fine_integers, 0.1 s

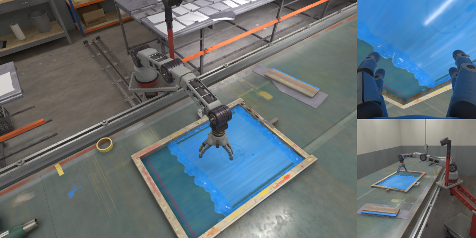R 970 421 134, 10 -1 -99, 12 99 0, 126, tips 18 -74 146, 18 74 147, -18 74 146, -18 -74 147. Base. Camera 1599 295 1097, -67 -5 -74, -1 100 -6
97009,42061,13414,1765,30310,-133,12610,1840,-7441,14626,1842,7422,14681,-1842,7382,14648,-1842,-7368,14703,0,0,0

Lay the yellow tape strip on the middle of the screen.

96998,42091,13422,1765,30292,-165,12610,1841,-7484,14608,1842,7412,14687,-1842,7360,14686,-1842,-7361,14709,-4,3,-668
